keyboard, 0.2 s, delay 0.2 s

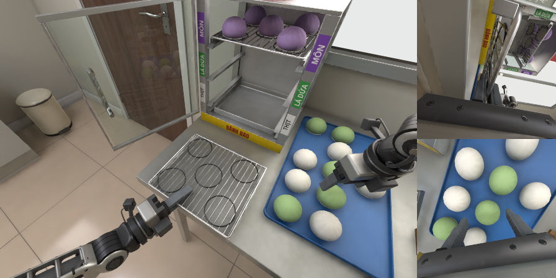R 328 413 234, -2 99 17, 100 0 9, 79. L -56 459 237, 75 -1 66, 0 -100 -1, 5. Base. Head 3 47. Camera 491, 0 73 68, 100 0 0

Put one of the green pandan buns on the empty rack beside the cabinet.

R> f6 L> x5
